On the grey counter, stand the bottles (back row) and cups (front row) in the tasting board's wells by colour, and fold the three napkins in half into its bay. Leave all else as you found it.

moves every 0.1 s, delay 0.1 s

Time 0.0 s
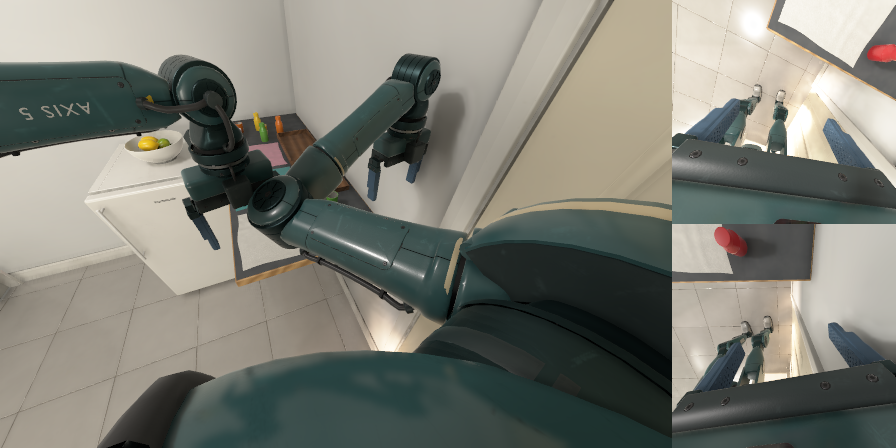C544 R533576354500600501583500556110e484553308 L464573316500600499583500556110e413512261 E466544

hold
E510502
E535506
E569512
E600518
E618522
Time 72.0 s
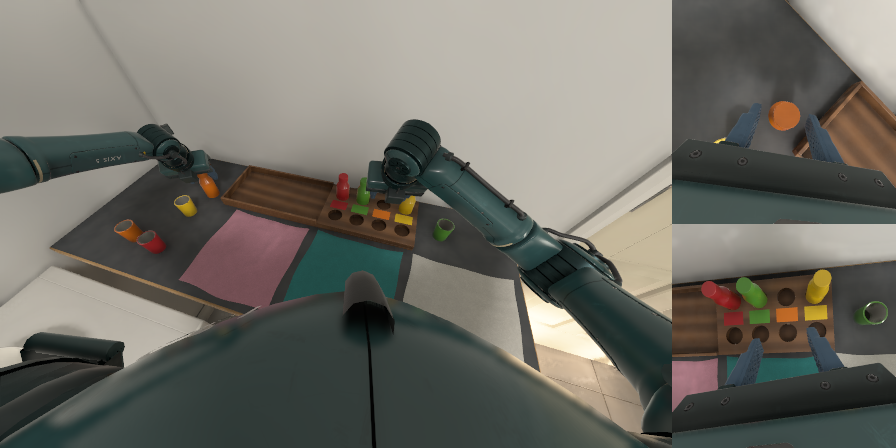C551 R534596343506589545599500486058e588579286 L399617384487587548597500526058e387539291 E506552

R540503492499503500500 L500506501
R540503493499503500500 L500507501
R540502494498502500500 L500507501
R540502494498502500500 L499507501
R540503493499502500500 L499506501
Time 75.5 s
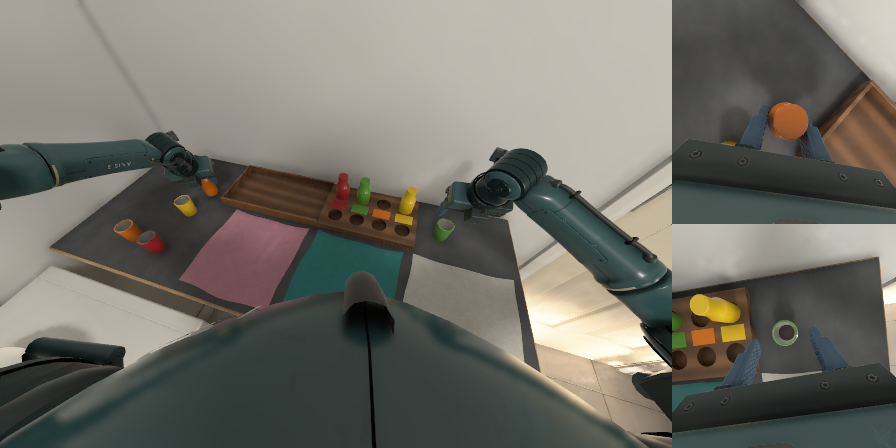C552 R575607338509591541598500479064e617577260 L399621385487587548597500526038e389541293 E506552

R500503501 L502467498
R500504501 L507463497500501500500
R500504501 L518467494500503500500
R500504501 L527476491500504501500
R500504501 L534486488500505501500e499490498
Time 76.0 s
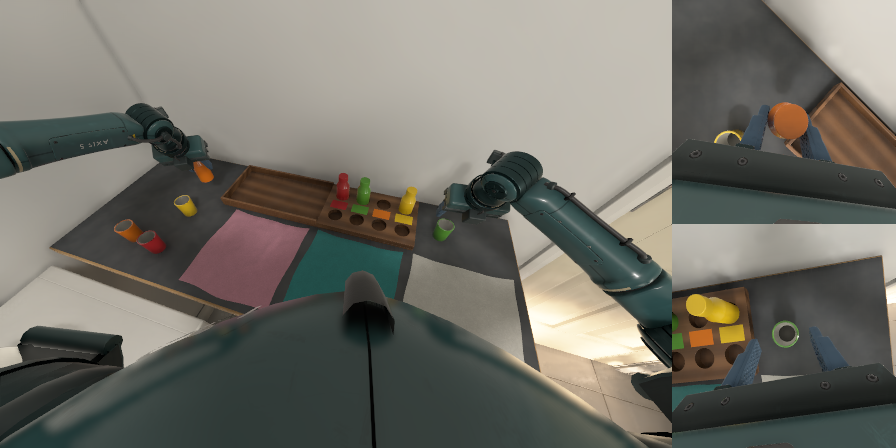C551 R575609339509591541598500479064e617577260 L403605383489587549597500523038e386535289 E506552

R500504501 L538494487500506500500
R500504501 L539498486500506499500
R500504501 L539499486500506500500
R500504501 L540499485500506500500
R500503501 L540499485500506500500
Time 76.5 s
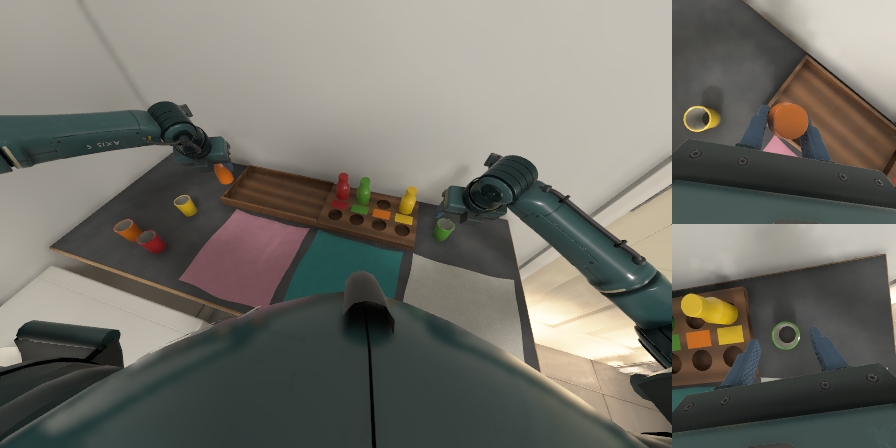C551 R575611340509591541598500479064e616578260 L423602376493586550599500513038e386532289 E506552

R500504501 L540498486500506500500
R500504501 L539498486499506500500
R500504501 L540499486499506500500e511494511
R500504501e501498500 L540499485500506500500
R500504501 L539498486500506500500
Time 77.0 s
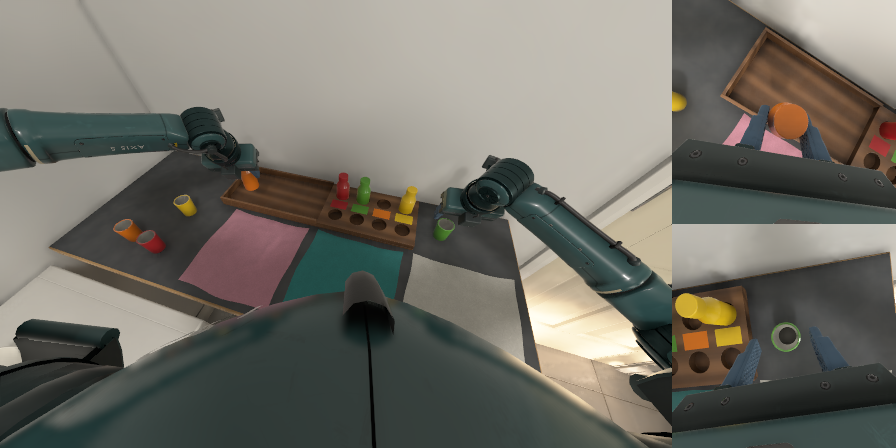C551 R575613340509591541598500479064e616578260 L444601368499587550600500502038e390531294 E506552

R501503501 L539498486500506500500
R500504501 L540499485500507500500
R500504501 L540498486500507500500
R500504501 L540499487500506500500
R500504501 L540499487500505499500
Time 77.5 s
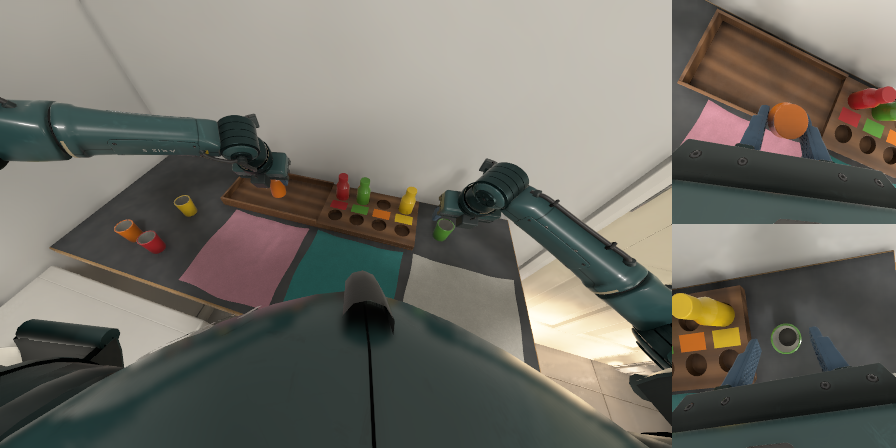C551 R575615341509591541598500479064e616579260 L465600361504587550600501491038e398530300 E506552

R500504501 L540500488500505500500
R500504500 L540500490500505500500
R500504500 L541500491500505500500
R500504501 L541500491500505500500
R500504501 L541501491500505500500
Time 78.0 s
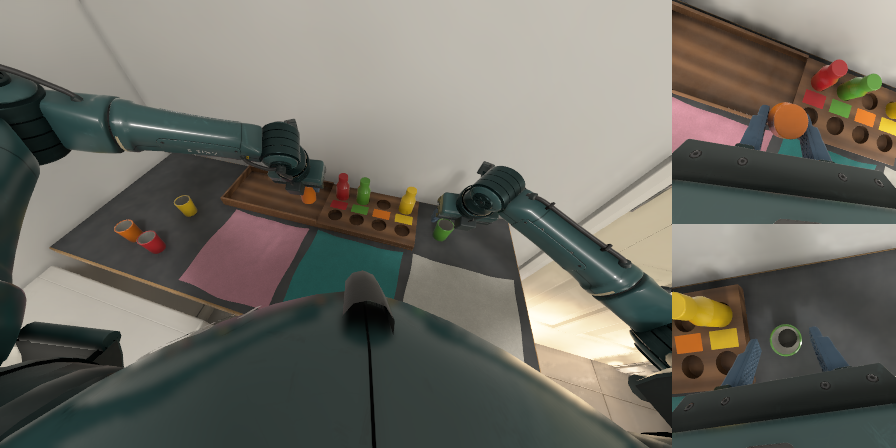C551 R575617341509591541598500479064e615579260 L486600355509587549598500482038e410530309 E506552

R500504501 L541501491500504499500
R500504500 L540501491500504499500
R500504500 L540501491500505500500
R500504501 L541501491500505500500
R500504501 L541501491500505500500
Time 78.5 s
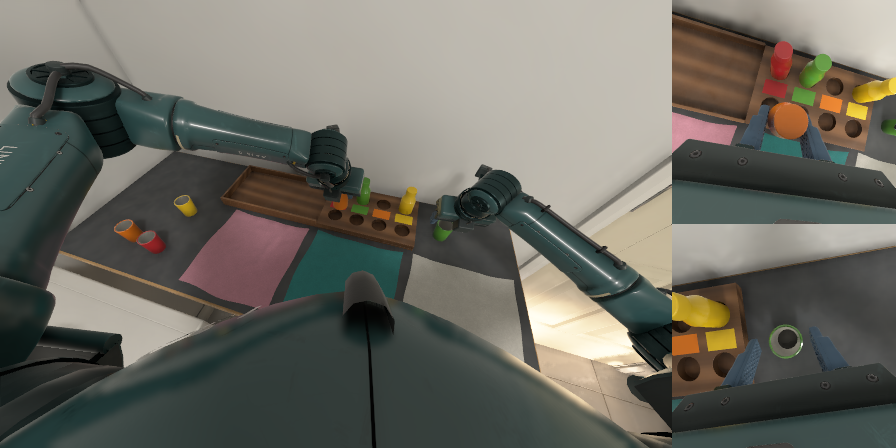C551 R575619341509591541598500479064e615580259 L507601350513587548596500474038e427532315 E506552

R500504500 L541502492500505500500
R500504500 L541502496500505500500
R500504501 L539504504500504500500
R500504501 L535507513500503499500
R500504500 L529509523
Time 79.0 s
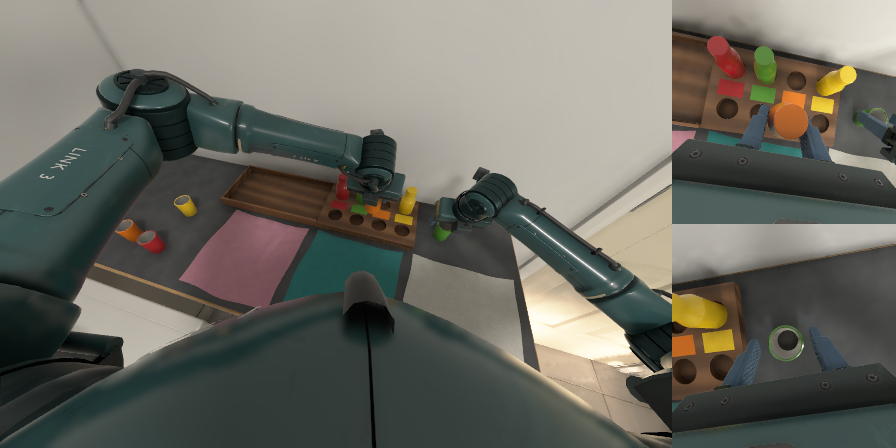C551 R575622342509591541598500479064e615581259 L528603349516587547594501466038e445534317 E506552

R500504500 L522511531
R500504500 L517512535
R500504500 L514514534
R500503500 L509517525
R500503501 L504521514501500500500
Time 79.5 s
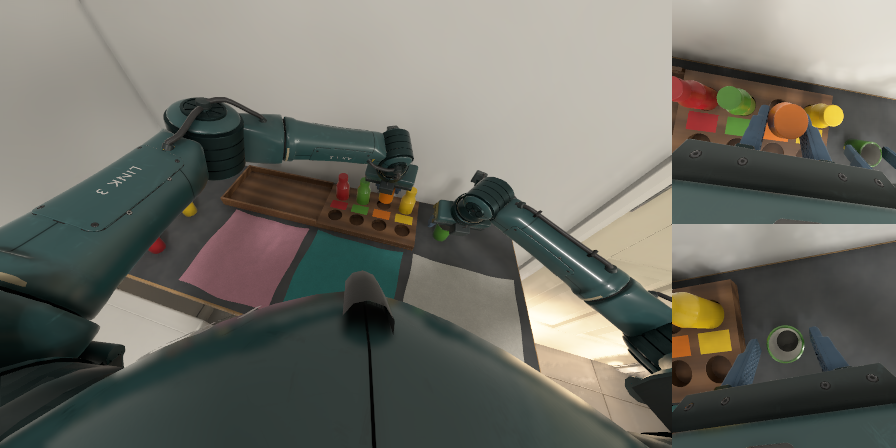C552 R575624342509591541598500479064e614581259 L539610365517587547594500465038e460541316 E506552

R500502501 L501520506
R500501500 L500515502
L499508500
hold
hold
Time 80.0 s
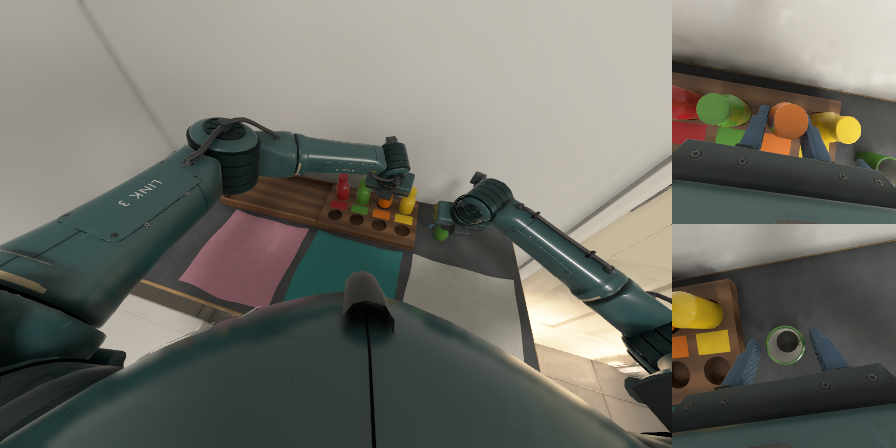C551 R575624342509591541598500479064e614582259 L539617367517586547594500465038e464547314 E506552

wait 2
L500501501
L499502501
L499503500
L499502500
L500503500
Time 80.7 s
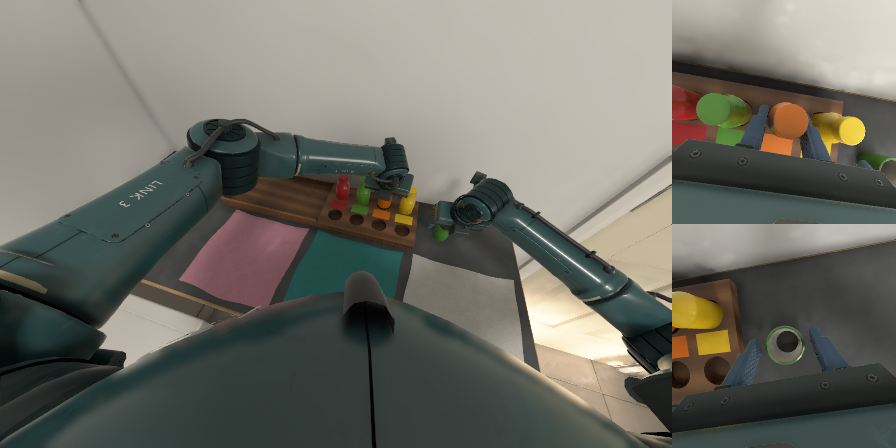C551 R575624342509591541598500479064e614582259 L539618367517586547594500465038e464547314 E506552

L500504500
L501504500
L500504500
L500504500
L500504500
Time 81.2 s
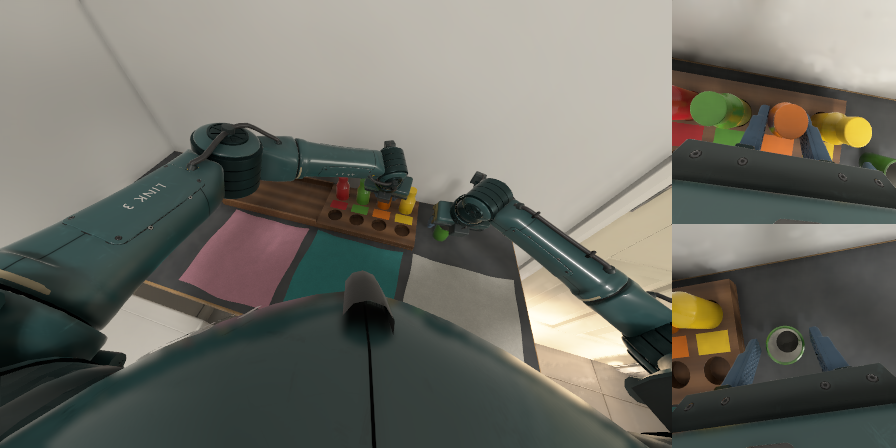C551 R575624342509591541598500479064e614582259 L539620367517587547594500465038e464548314 E506552

L500503500
L500503500
L500503500
L500503500
L500503500
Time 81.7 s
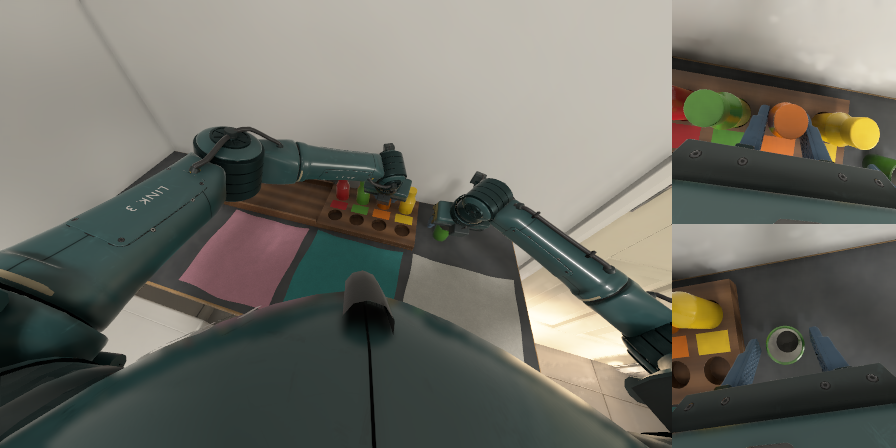C551 R575624342509591541598500479064e614582259 L539622368517586547594500465038e465549314 E506552

L500503500
L500500500
hold
hold
hold
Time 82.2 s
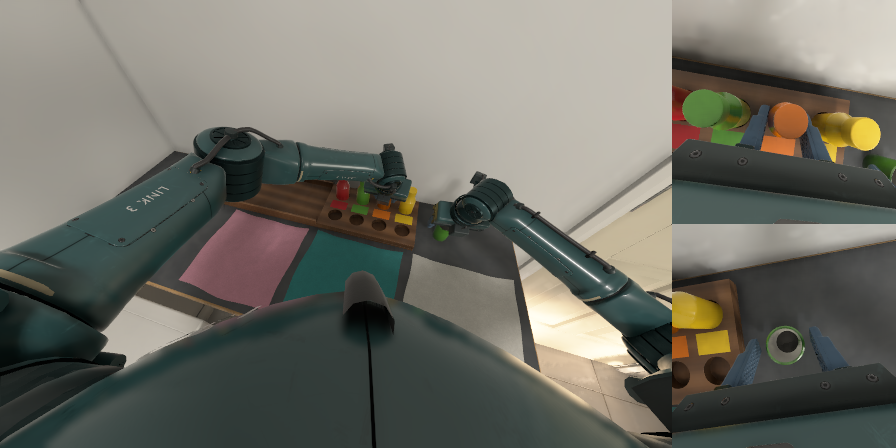C551 R575624342509591541598500479064e614582259 L539622368517586547594500465038e465549314 E506552

hold
hold
L500500500500500500511
hold
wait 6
L499494498
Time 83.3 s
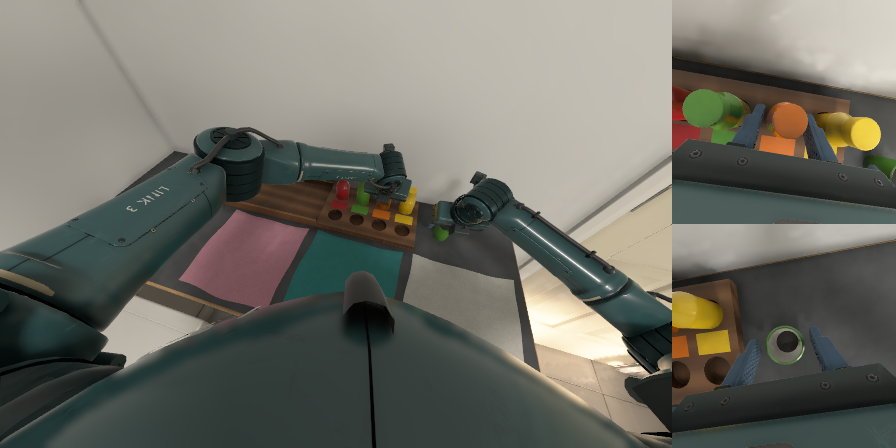C551 R575624342509591541598500479064e614582259 L539622368517586547594500465049e465549314 E506552

L498488495
L497480493
L497474490
L496466486
L493462484
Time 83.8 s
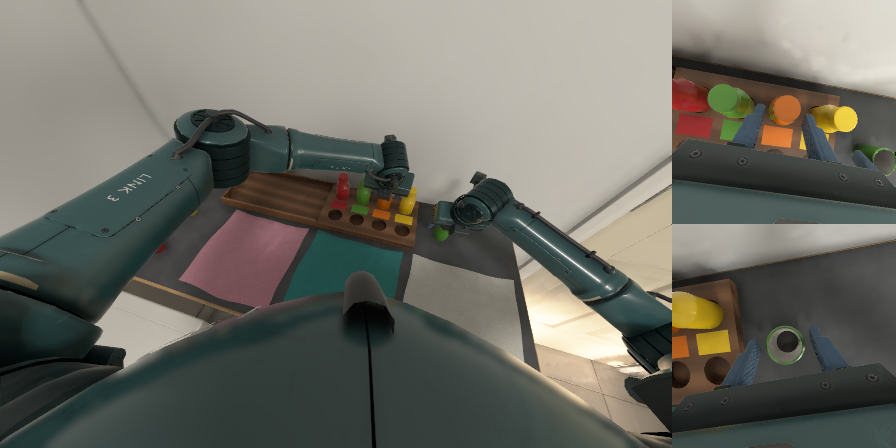C551 R575624342509591541598500479064e614582259 L538613364518586547594500465049e461544315 E506552

L485463484500499500500
L476469485499498500500
L465481489499496500500
L458492493499495500500
L454499495499494501500
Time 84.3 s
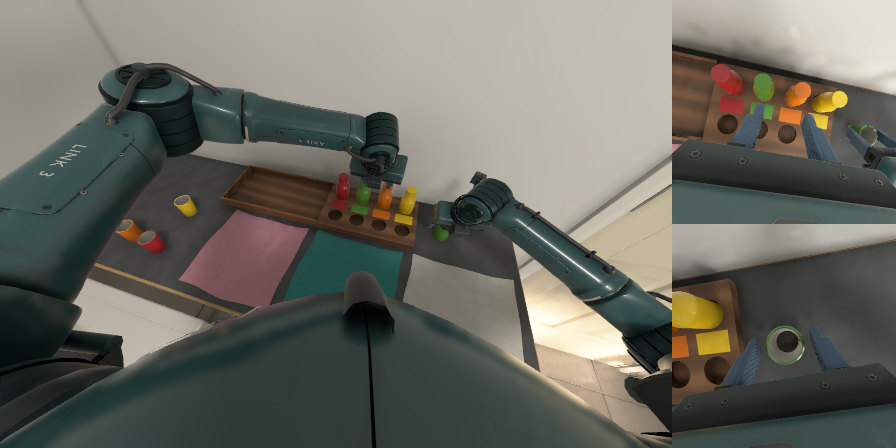C551 R575624342509591541598500479064e614582259 L526598357516587548595500469049e448533317 E506552

L453500496499494501500
L453501496499494500500
L454501496499494500500
L454501496499494500500
L454500496499494501500
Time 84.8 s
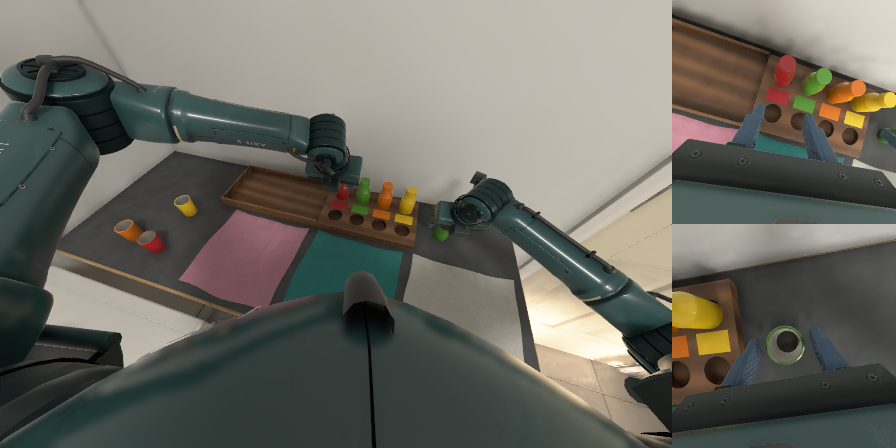C551 R575624342509591541598500479064e614582259 L502598354511587548598499479049e427530315 E506552

L454500496499494501500
L454500496499494501500
L453500496499494500500
L453500497499494500500
L454501498499494500500
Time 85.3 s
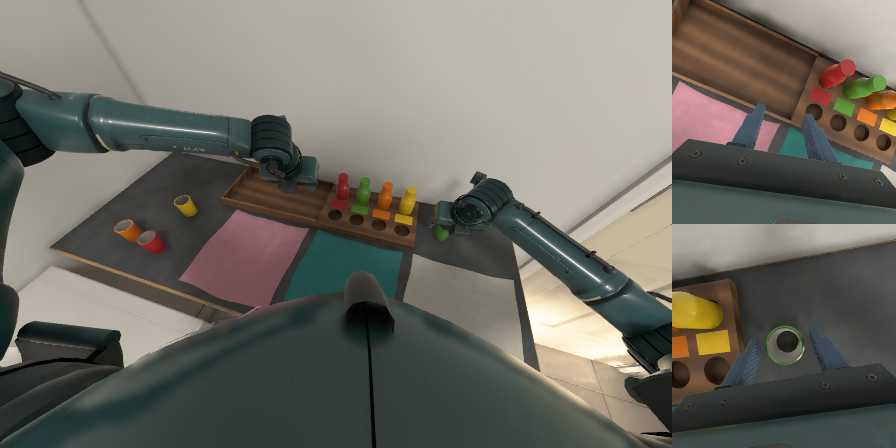C551 R575624342509591541598500479064e614582259 L477597352505588547599499490049e407530307 E506552

L454502499499494501500
L454503500499494501500
L454503502499493500500e474500476
L454503503499493500500e475500475
L454503505499493500500e477501475
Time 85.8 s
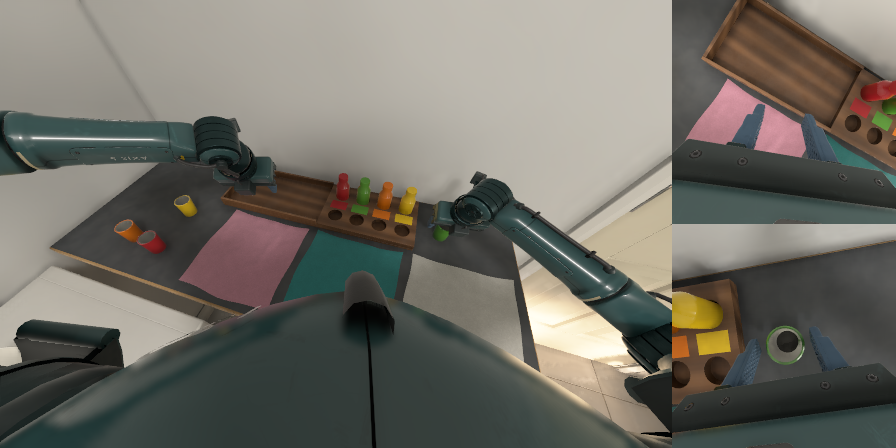C551 R575625342509591541598500479064e614582259 L453599352500589546600500501049e391531294 E506552

L453503505499493500500
L454503505499493500500
L454504505499493500500
L454504505499493500500
L454504505499493500500
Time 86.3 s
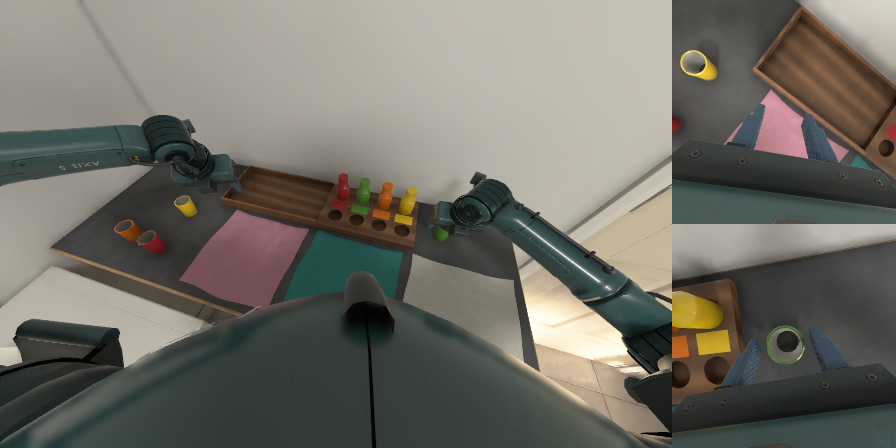C551 R575625342509591541598500479064e614582259 L429601355494590544599500514049e380533282 E506552

L454503505499494500500
L454503505499494500500
L454504505499493500500
L454505505499493500500
L456506506499493500500
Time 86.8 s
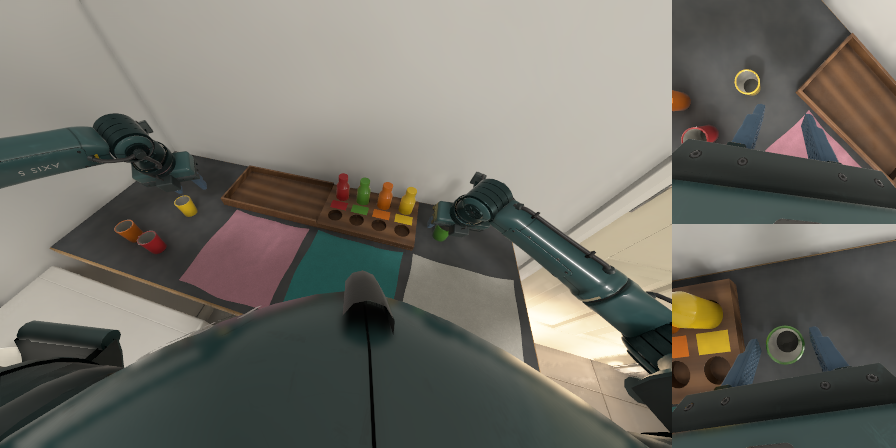C551 R575625342509591541598500479064e614582259 L405603357489590541597500526049e375535272 E506552

L463509507
L472512509
Re500501500 L481513508e502499504
L488510506
L494504504
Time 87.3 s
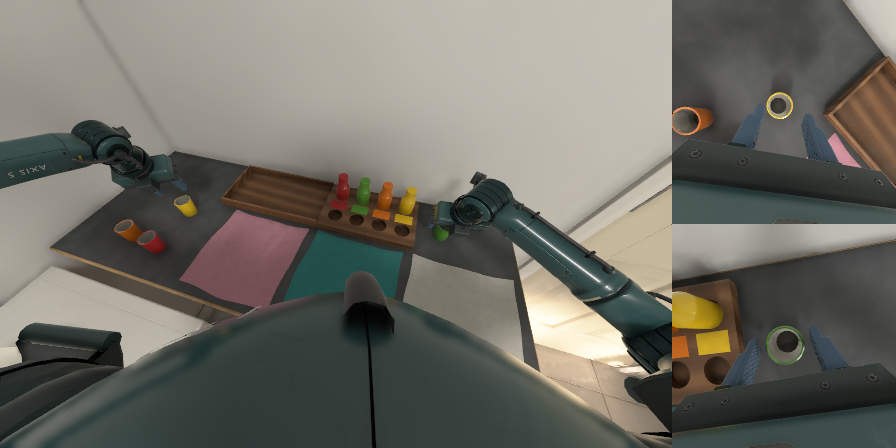C551 R575624342509591541598500479064e614582259 L389608361488591540595500530049e374536271 E506552

hold
L500500500
hold
L500500500500500500515
L500502501
L500505501
L500508502
